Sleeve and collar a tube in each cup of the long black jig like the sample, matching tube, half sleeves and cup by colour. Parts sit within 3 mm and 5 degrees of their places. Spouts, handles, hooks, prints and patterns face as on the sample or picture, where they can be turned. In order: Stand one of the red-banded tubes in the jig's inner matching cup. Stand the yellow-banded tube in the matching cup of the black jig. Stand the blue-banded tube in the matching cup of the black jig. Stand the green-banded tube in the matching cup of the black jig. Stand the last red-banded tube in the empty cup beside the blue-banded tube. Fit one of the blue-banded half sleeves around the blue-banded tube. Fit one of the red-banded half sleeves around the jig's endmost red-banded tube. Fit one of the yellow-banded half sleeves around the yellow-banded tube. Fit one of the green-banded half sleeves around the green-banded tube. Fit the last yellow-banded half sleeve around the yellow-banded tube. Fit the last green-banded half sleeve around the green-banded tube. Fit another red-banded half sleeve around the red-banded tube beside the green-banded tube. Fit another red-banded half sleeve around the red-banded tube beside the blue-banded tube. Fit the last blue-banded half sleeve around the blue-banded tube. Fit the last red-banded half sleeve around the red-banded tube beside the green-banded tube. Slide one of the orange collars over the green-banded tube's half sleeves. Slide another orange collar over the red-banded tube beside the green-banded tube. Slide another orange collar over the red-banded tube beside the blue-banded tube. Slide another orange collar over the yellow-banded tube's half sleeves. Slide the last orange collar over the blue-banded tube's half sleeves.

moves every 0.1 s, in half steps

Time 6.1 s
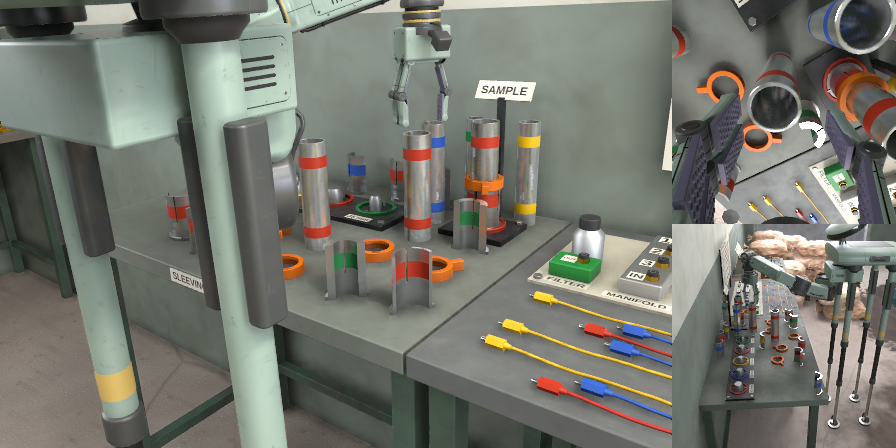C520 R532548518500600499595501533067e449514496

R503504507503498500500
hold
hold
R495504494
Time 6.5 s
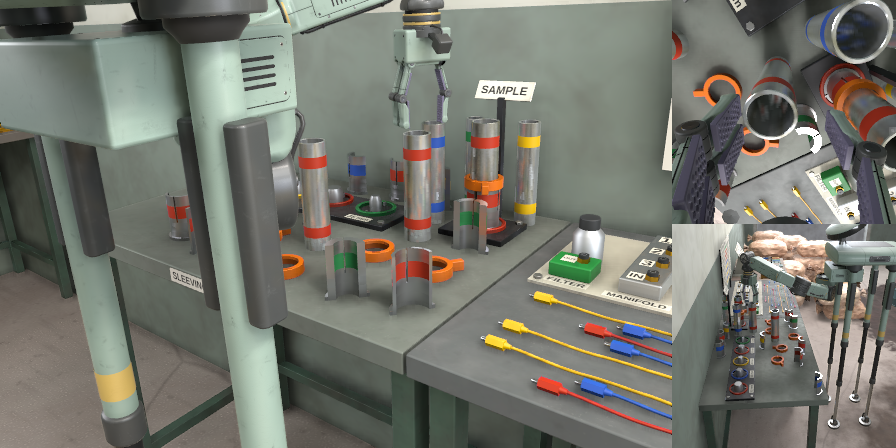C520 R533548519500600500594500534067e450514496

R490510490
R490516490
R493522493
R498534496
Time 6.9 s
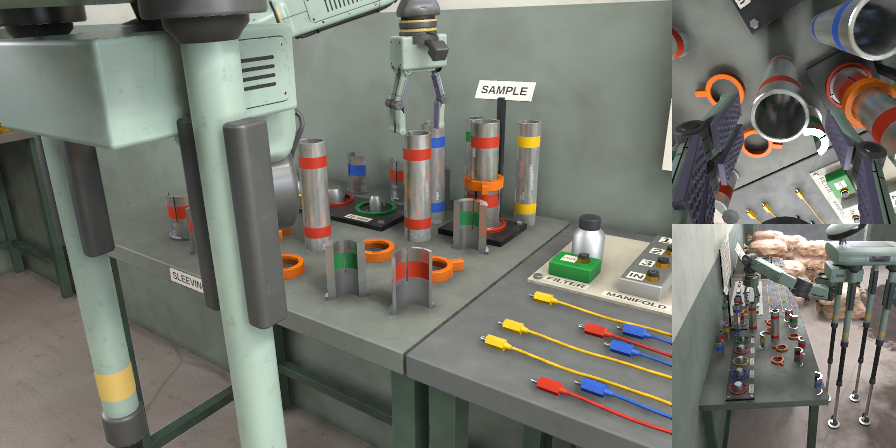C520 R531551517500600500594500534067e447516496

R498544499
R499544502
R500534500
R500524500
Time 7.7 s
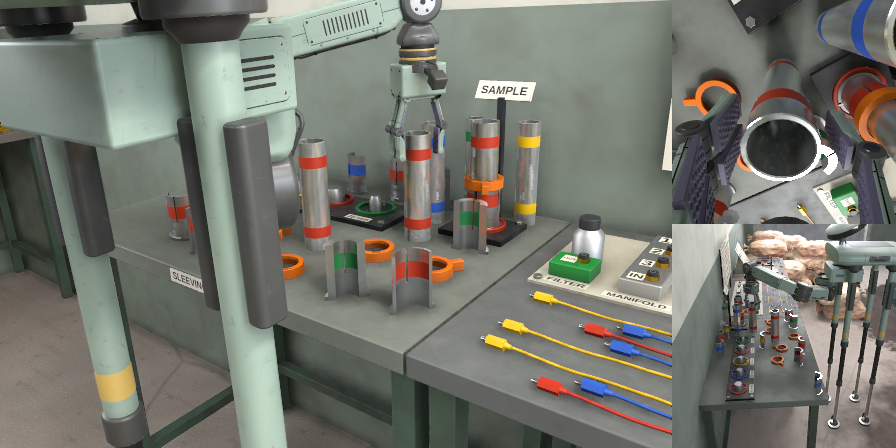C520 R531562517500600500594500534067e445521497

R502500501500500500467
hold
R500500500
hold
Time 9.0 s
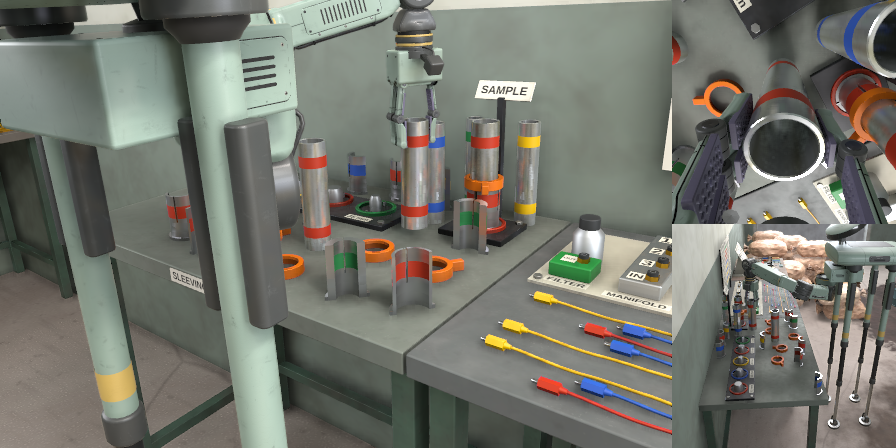C520 R529555519500600500594500534049e445518496

R454446553
R440454573500502500500
R432466587
R429474595
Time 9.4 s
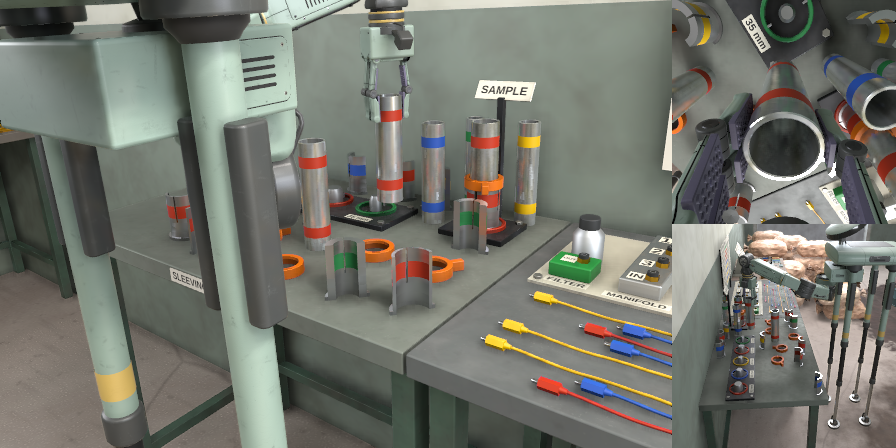C520 R517546534500600499595500533049e442516494

R432480594
R432484594
R433486597
R439492592503498500500
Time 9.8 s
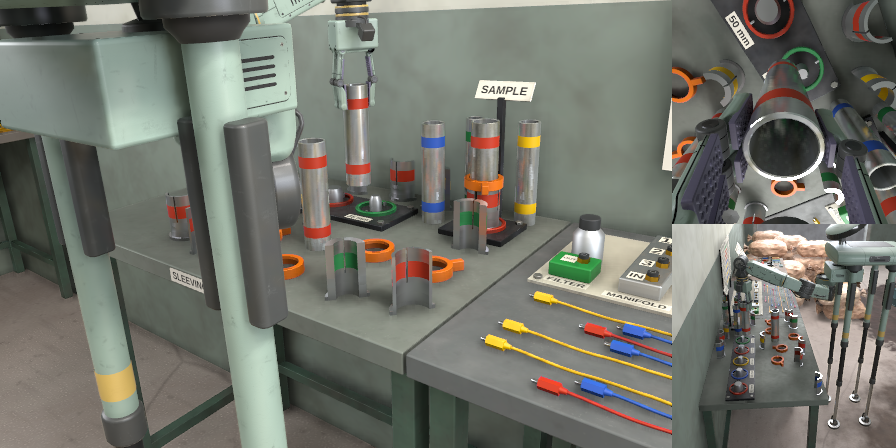C520 R503544554500600499595500533049e443516495

R444498581
R455506566
R468512548
R482516529
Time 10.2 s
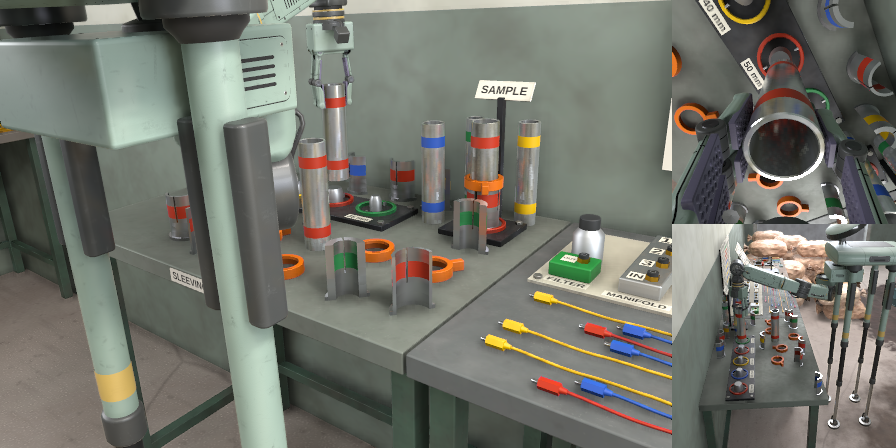C520 R493546568501600500594500533049e448517496

R491516516
R496510505
hold
hold
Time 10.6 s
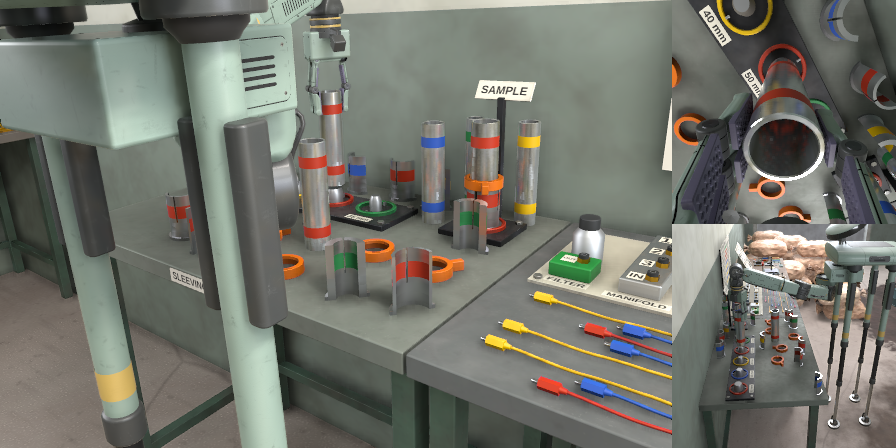C520 R491549571500600500594500533049e448518497

hold
hold
hold
R501492498
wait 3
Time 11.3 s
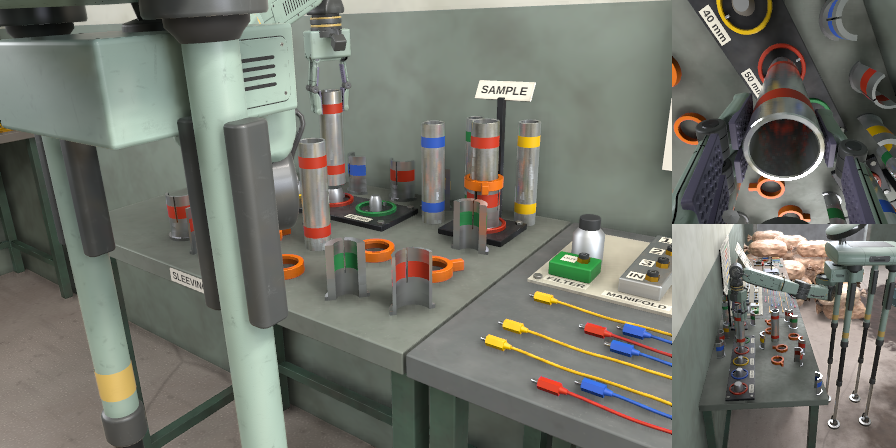C520 R492549570500600500594500533049e448518497

R495500496
R494506495
R495512496501500498500
R498516499
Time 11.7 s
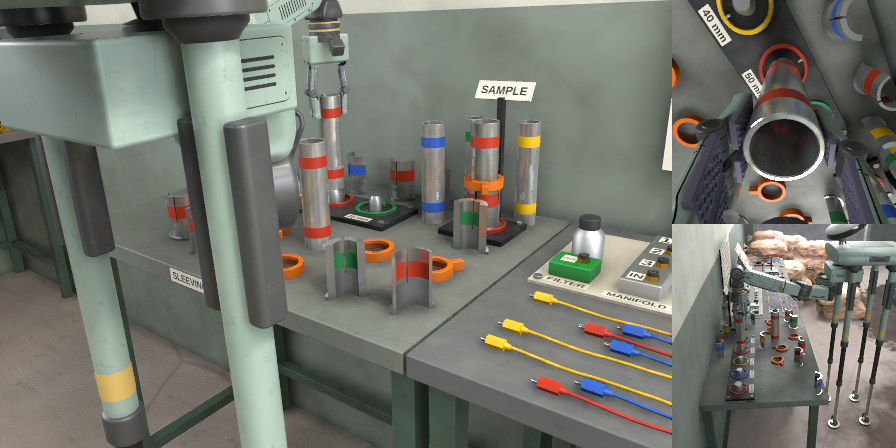C520 R491551570501600501594499533049e446519497

R500520500
R500524500
R501524498
R500520497
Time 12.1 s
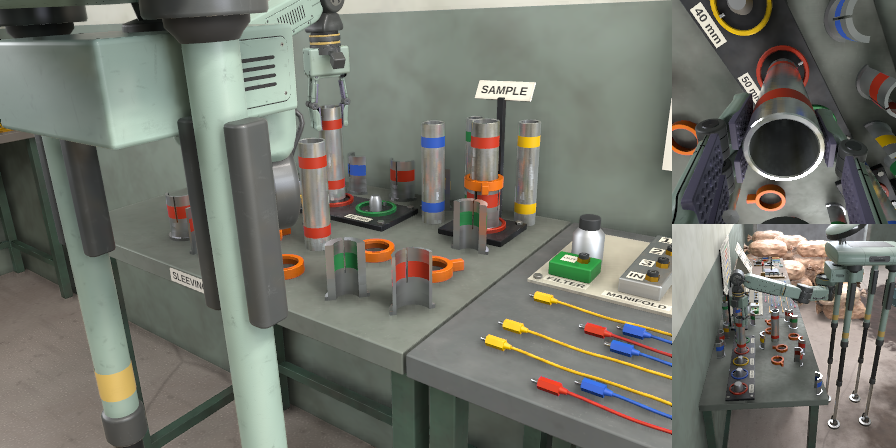C520 R491557570501600501594499533049e443522497

R500512497
R498506499
R500500500
hold
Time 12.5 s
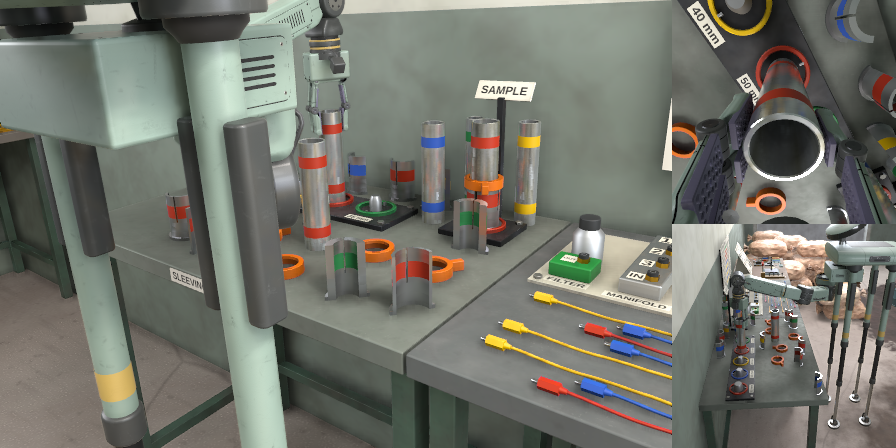C520 R491559570501600501594499533049e442524497

hold
R500494500
hold
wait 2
R498500499500500500514
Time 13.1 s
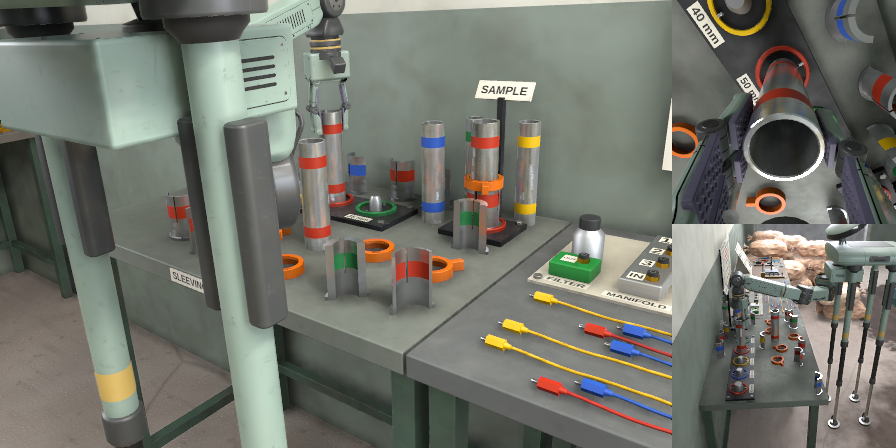C520 R491559570501600501594499533049e443524497

hold
hold
hold
hold
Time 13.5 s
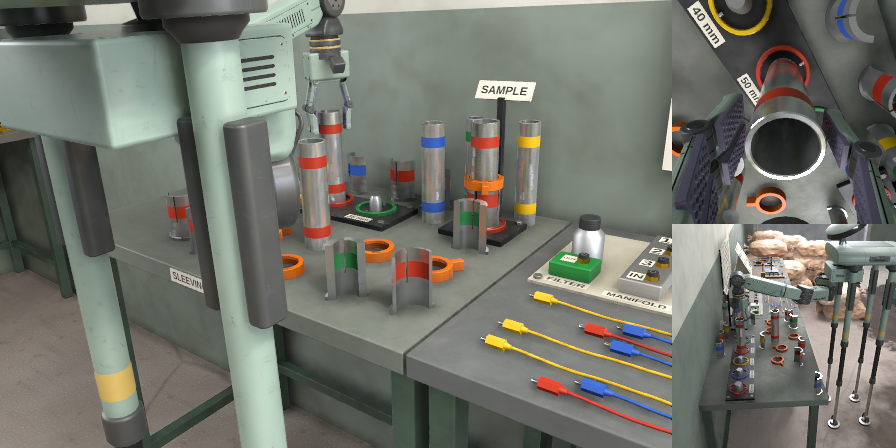C520 R491559570501600501594499533063e443524497

hold
R500494500
R498478499
R498458499
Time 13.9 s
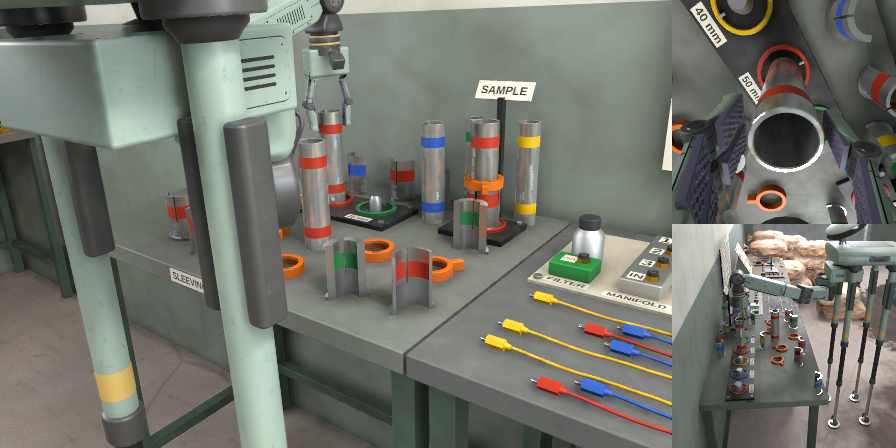C520 R490556570501600501594499533063e443523497

R501438498
R511432491502500501500
R532448473505502504500
R556466454509502504494
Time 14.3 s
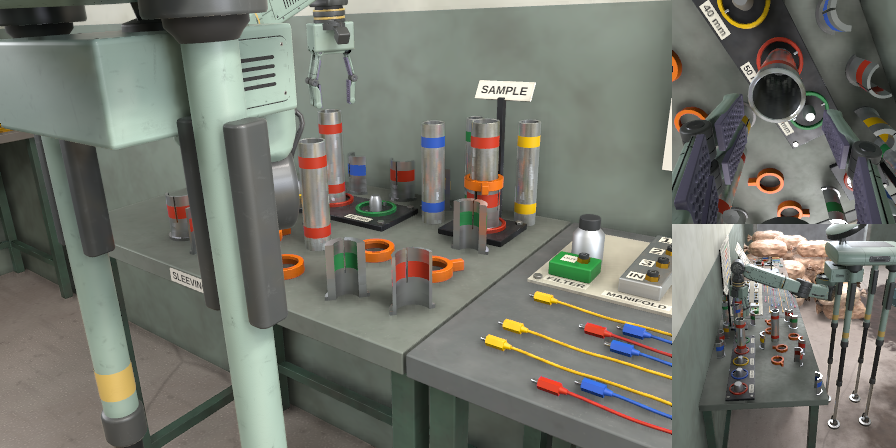C520 R495544566499600503595500533063e447516496

R580480434511504505500
R593486422513504507500
R601490418514504508500
R605492416514504508500
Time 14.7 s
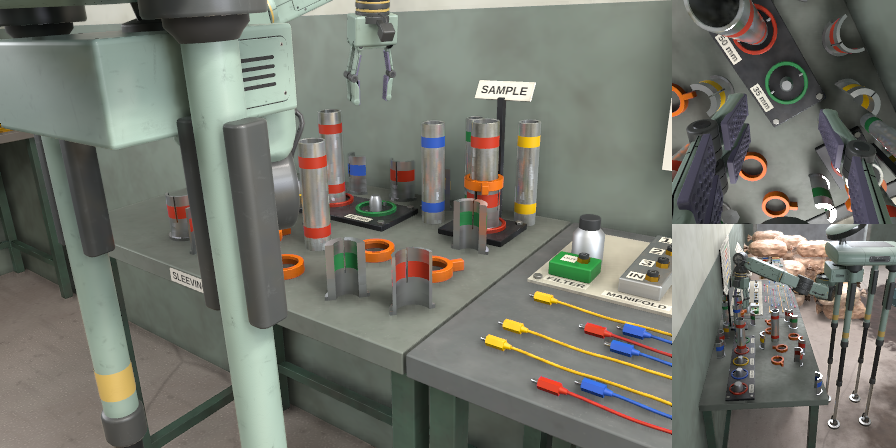C520 R515541550494599514595501530057e447512494

R604496417513502507500
R604498417514502505500
R606500418515502506500
R606502421514502508500
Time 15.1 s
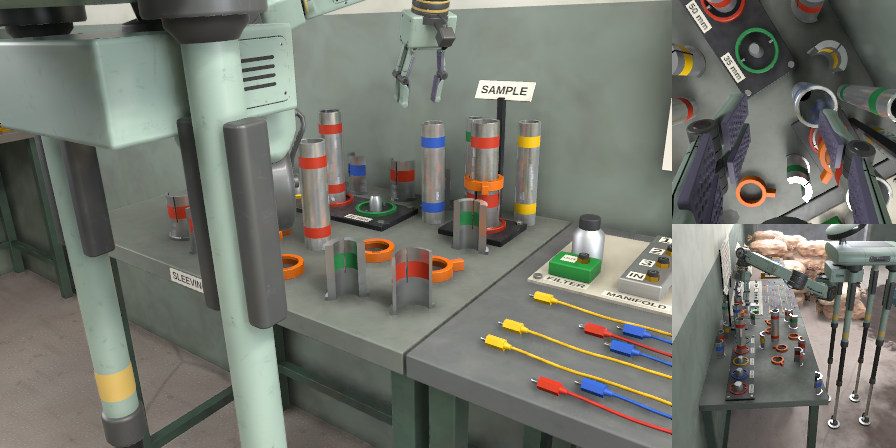C520 R536541532489596525596503529057e457507494

R612504423514502508500
R613506429517500507500
R615510433519498508500
R615516443519494508500
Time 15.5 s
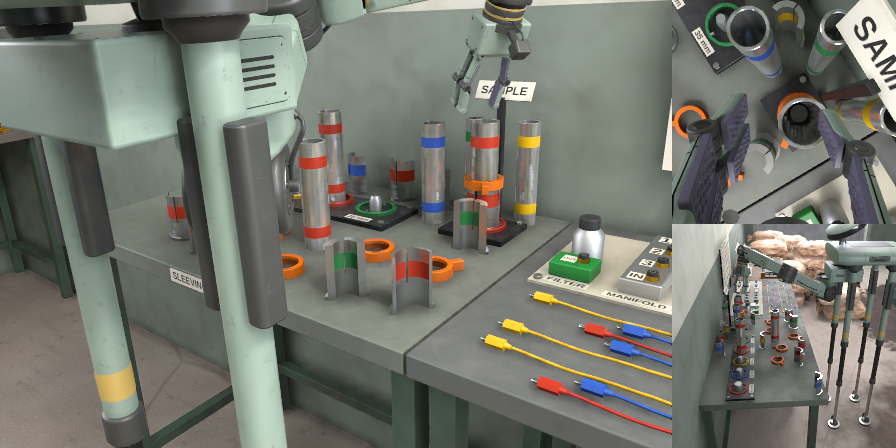C520 R560543517483592536595506531057e479503492

R616520455521490508500
R615524470526486509500
R611526486532478511500
R598526504536472511500
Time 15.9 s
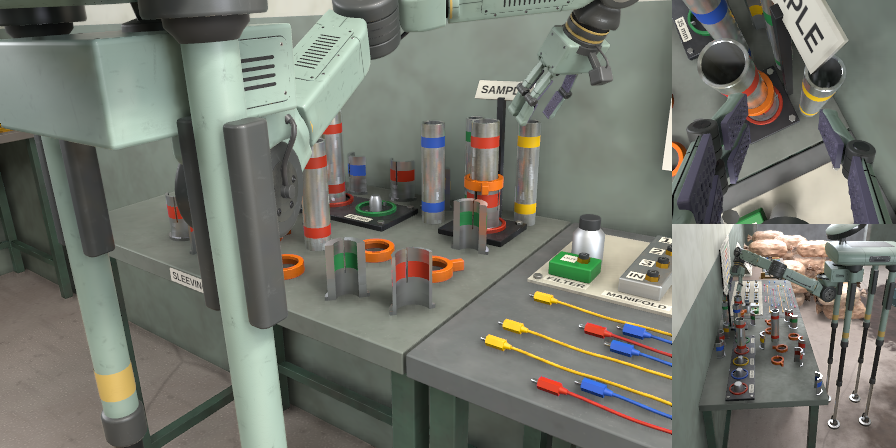C520 R584548512470581550589506544057e508505483

R576522518539470514500
R545512523536472511500
R521508522529480508500e566526454
R503504520518488506500e533512475
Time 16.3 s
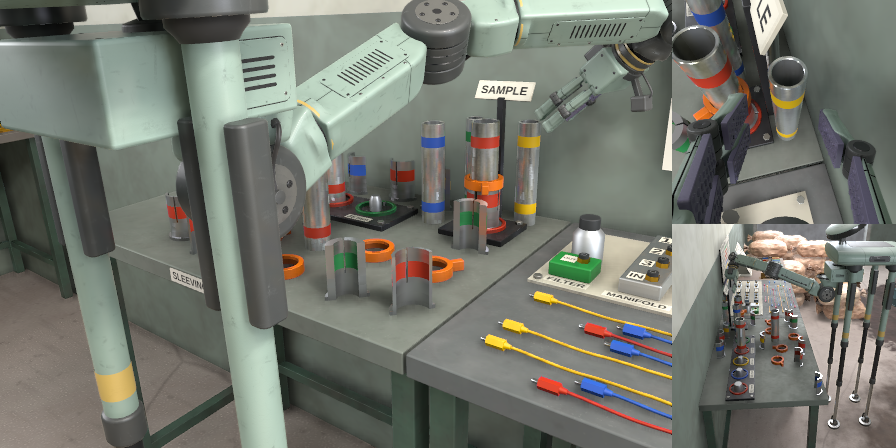C520 R593550516454566560580501560057e530513470

R498502513e511502491
hold
R499500502500500500500
hold
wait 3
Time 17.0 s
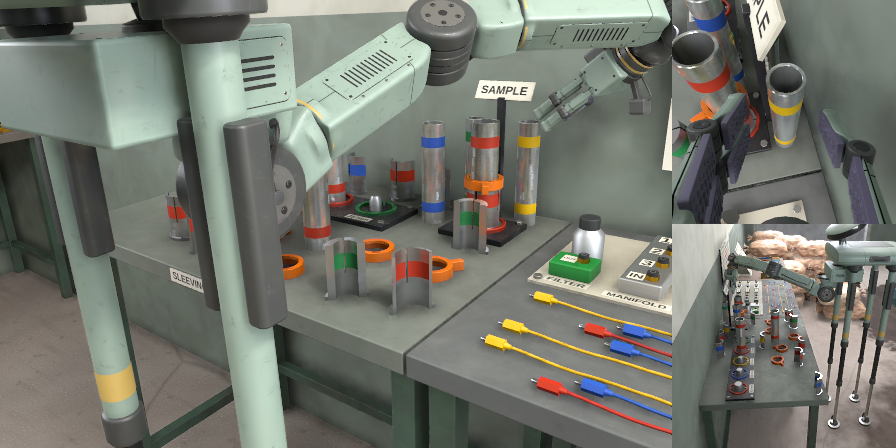C520 R593550517453564560579500561057e532514468

R500502503
hold
hold
hold
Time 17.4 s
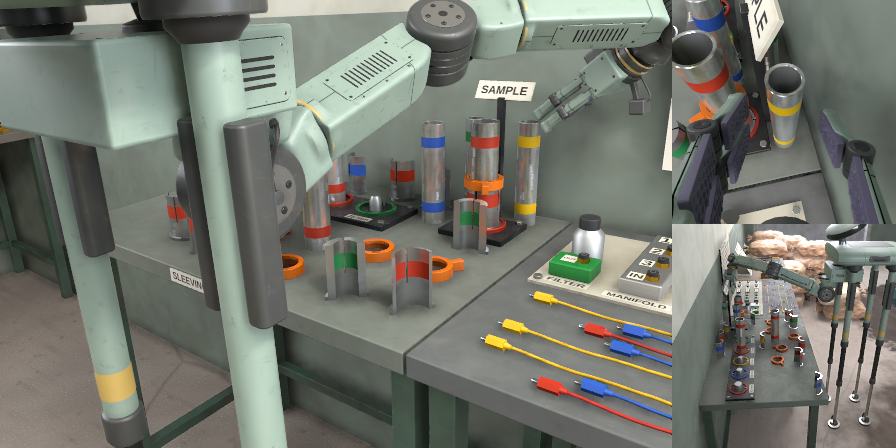C520 R593551517453564560579500561057e532514468

R490512510
R482524522
R474536536
R471542541
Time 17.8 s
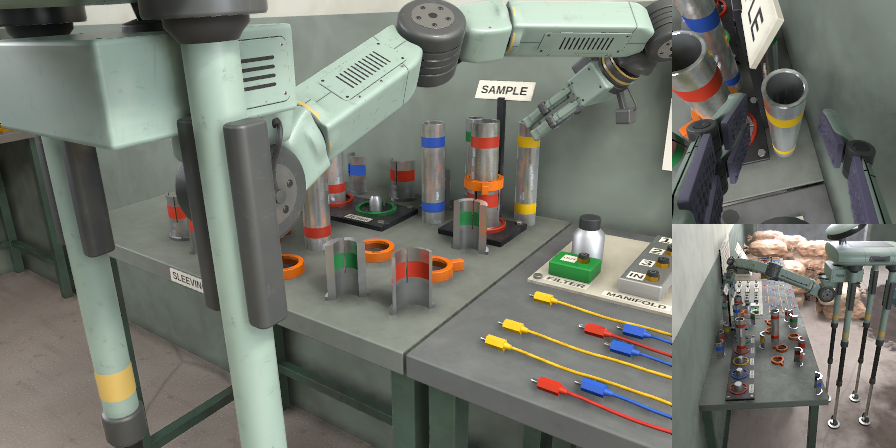C520 R589556522453564561579500561057e529514472

R471540536
R476532530
R485522521
R489514515
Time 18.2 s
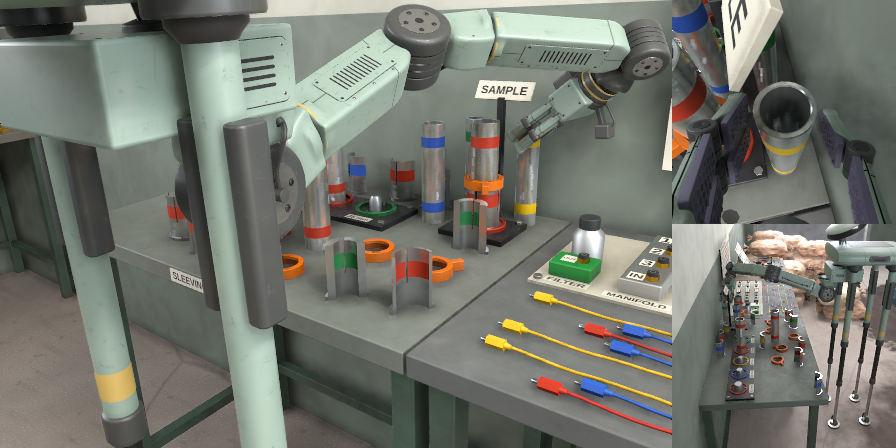C520 R584562528453564560579500561057e524516477

hold
hold
R500500500
R500500500500500500467
hold
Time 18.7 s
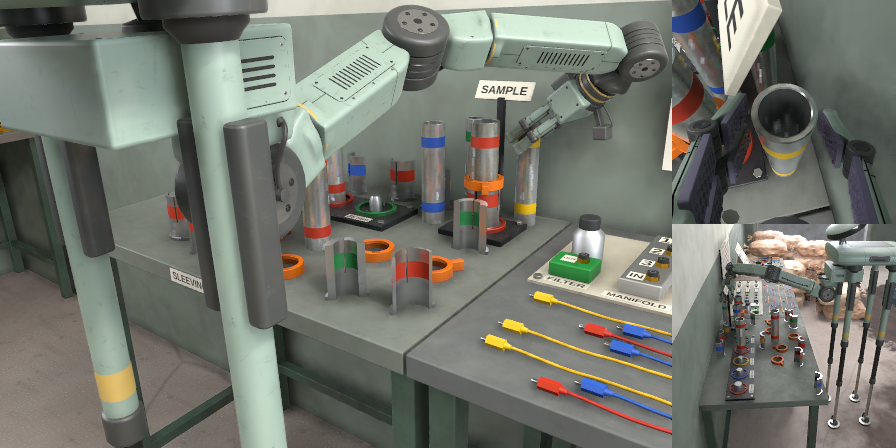C520 R584563529453564560579500561056e524516478

hold
hold
hold
hold
